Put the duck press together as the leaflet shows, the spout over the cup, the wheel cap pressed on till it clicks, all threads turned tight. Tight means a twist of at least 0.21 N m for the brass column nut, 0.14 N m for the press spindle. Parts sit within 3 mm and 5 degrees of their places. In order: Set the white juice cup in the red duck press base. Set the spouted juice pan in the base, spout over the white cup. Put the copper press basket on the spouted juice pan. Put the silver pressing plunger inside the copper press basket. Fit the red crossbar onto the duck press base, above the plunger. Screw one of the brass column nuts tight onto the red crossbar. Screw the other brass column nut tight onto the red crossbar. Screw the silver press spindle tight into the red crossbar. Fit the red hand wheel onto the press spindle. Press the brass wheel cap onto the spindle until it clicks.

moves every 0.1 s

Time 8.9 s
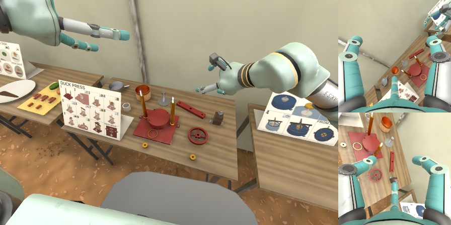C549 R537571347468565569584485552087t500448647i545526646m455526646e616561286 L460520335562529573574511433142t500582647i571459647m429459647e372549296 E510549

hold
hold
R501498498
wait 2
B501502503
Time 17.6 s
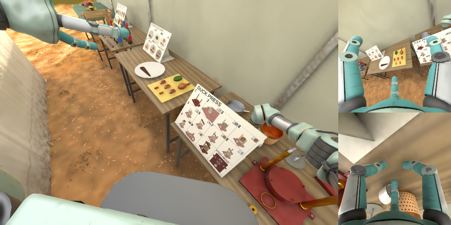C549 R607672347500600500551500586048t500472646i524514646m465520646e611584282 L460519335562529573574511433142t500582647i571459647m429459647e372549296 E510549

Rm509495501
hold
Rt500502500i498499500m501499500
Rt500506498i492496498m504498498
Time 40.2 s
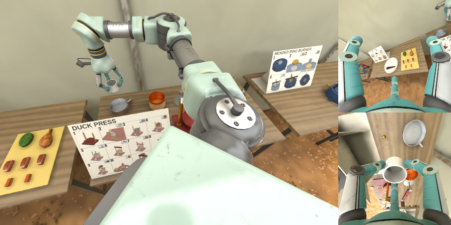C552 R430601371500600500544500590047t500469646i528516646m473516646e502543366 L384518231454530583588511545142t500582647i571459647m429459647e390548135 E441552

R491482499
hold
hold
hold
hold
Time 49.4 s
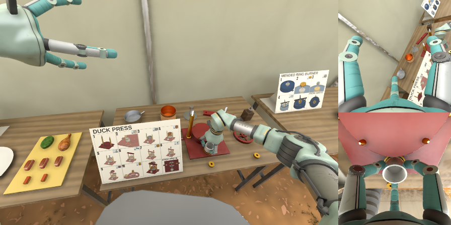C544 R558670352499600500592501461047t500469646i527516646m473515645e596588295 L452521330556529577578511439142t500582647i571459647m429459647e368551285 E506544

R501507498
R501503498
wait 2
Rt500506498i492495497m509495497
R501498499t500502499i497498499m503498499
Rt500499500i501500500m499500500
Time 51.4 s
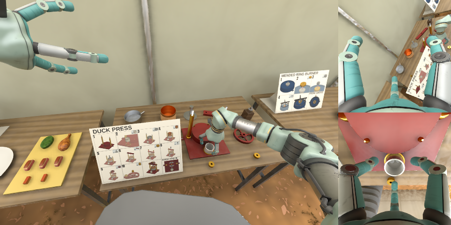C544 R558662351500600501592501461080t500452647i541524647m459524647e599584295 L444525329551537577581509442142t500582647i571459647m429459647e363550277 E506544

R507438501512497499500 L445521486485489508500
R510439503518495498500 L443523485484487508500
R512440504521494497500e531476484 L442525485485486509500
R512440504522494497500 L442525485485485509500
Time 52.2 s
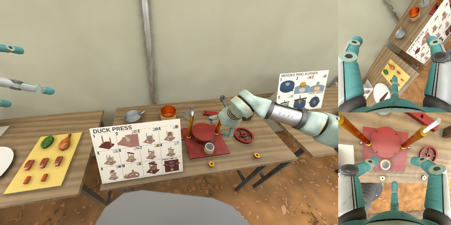C544 R565620355504590543596508475080t500452647i541524647m459524647e618564287 L404543320517569570594511467142t500582647i571459647m429459647e354541237 E506544

R502433490516494495500 L441525486490483511500
R500434487514494495500 L441526486490483511500
R497434484512494495500 L442525486491482511500e506485470
R496436482510495496500 L442525486492482511500e506488476
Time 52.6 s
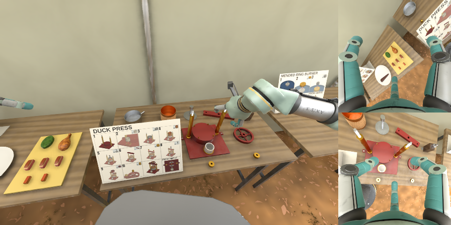C544 R565597352505580559598506483080t500452647i541524647m459524647e623553283 L382552316494578562597520484142t500582647i571459647m429459647e356535223 E506544

R495439482509495496500 L442525486493482512500e506488479
R496450485507496496500 L441526485494482512500e506490482
R497464489504497497500 L441526485495483513500e506490486
R499479493 L442526485496483513500e505491489
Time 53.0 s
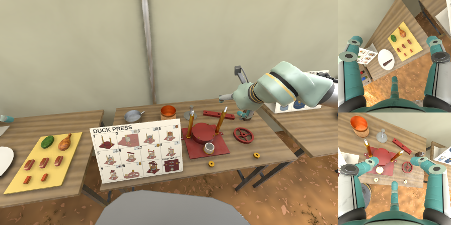C544 R563579347506574567599503489080t500452647i541524647m459524647e624543281 L361561311471580553594533503142t500582647i571459647m429459647e358531215 E506544

L442526486497483514500e504492494
L445524487498483514500e502495497
L449522488498484513500e500498501
L458518489499487511500
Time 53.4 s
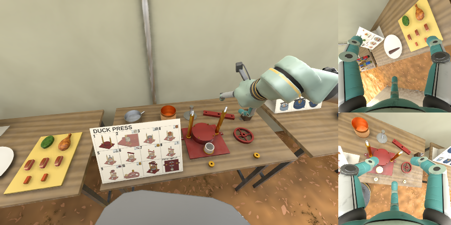C544 R563577347506574567599502489080t500452647i541524647m459524647e624541281 L341570307449575542586548519142t500582647i571459647m429459647e359529213 E506544

L468514491500491508500
L480508493500494506500
L491503496
hold
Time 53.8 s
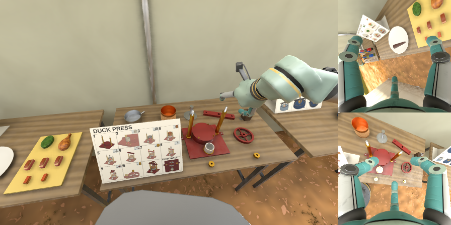C544 R563576347506574567599502489080t500452647i541524647m459524647e624541281 L331574305440571537580554527142t500582647i571459647m429459647e359529213 E506544

R501499499 L501499499
hold
hold
B500500497
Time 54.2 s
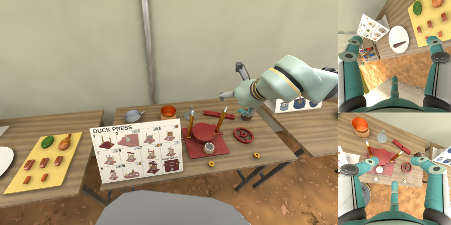C544 R562576347506574567599502489080t500452647i541524647m459524647e624541281 L331575305439571536580554527142t500582647i571459647m429459647e359529213 E506544

B502501489
B504503477
B506505465
B507506454
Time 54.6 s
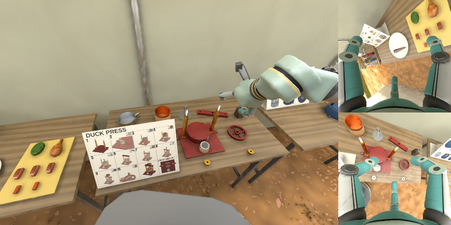C544 R562576347506574567599502489080t500452647i541524647m459524647e623541284 L331574305439571537580554527142t500582647i571459647m429459647e359529211 E506544

B508507443
B510508434
B512509427
B513509421
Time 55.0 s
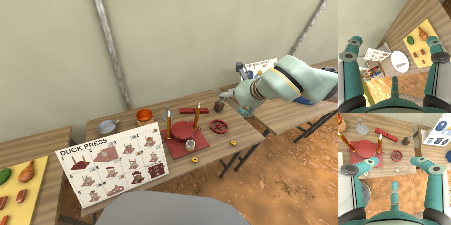C544 R563576347506574567599502489080t500452647i541524647m459524647e623541284 L331575305439571537580554527142t500582647i571459647m429459647e360529209 E506544

B513509417
B513510415
B513510416
B513510418
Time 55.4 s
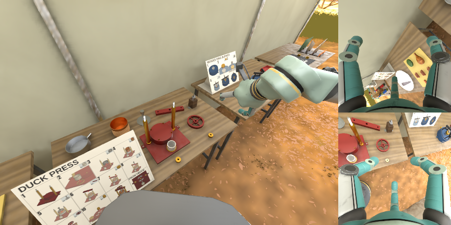C544 R563576347506574567599502489080t500452647i541524647m459524647e623541284 L331575305439571536580554527142t500582647i571459647m429459647e360529209 E506544

B512509423
B511509428
B510508436
B509507445
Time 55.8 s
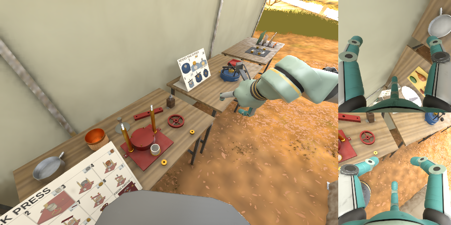C544 R563576347505574567599502489080t500452647i541524647m459524647e623541283 L331575305439571536580554527142t500582647i571459647m429459647e360529210 E506544

B507505456
B505504467
B503502479
hold
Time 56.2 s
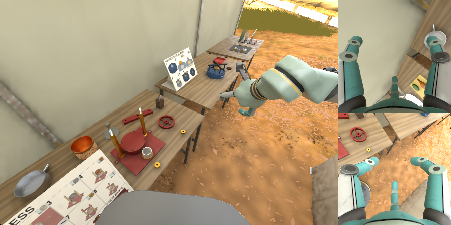C544 R563576346505574567599502489080t500452647i541524647m459524647e624541281 L331575305439571536580555527142t500582647i571459647m429459647e359529212 E506544

hold
hold
hold
hold
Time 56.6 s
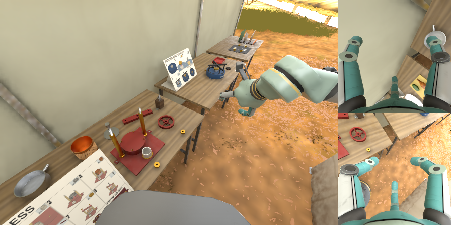C544 R562576347506574567599502489080t500452647i541524647m459524647e624541282 L331575305439571537580554527142t500582647i571459647m429459647e359529213 E506544

L501500501
L502506505501499499500
L503515510502498497500
L505528518503497494500
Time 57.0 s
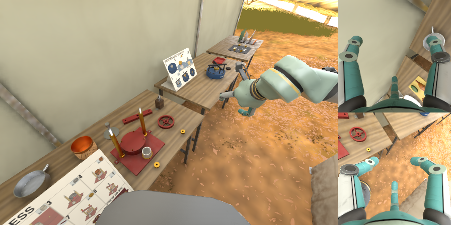C544 R562576347506574567599502489080t500452647i541524647m459524647e624541281 L332578307440571537580552528142t500582647i571459647m429459647e358530215 E506544

L505538524504497492500
L505547527503496490500
L504552526501495488500
L503556521498494485500
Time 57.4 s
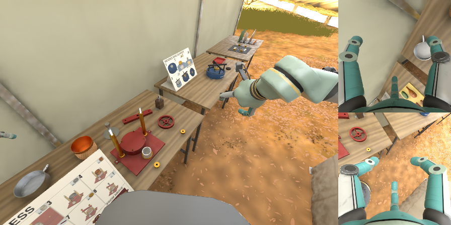C544 R562576347506574567599502489080t500452647i541524647m459524647e624541281 L333595316448578536585541534142t500582647i571459647m429459647e355536225 E506544

L501558515496493483500e494525532
L499557507494493482500e496522530
L497555502492493482500
L496555496491493482500
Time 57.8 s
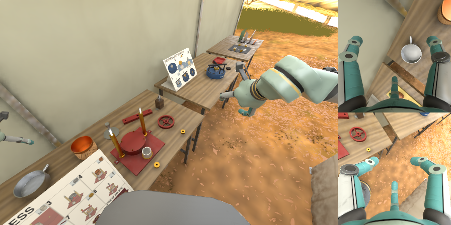C544 R563576346506574567599502489080t500452647i541524647m459524647e624541281 L333615319463590525589526539142t500582647i571459647m429459647e354544235 E506544

L495557492490492482500
L494558487491492483500
L494558483491492484500
L493557479492492485500
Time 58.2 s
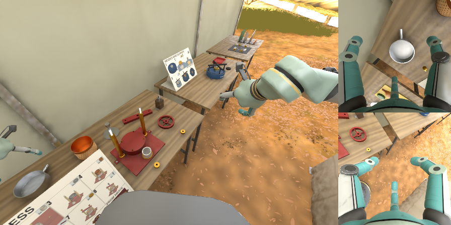C544 R563576346506574567599502489080t500452647i541524647m459524647e624541281 L331636315481597512588512545142t500582647i571459647m429459647e354549243 E506544

L493556476493492485500
L493553476494492487500
L494548477495493489500
L495538482495494491500
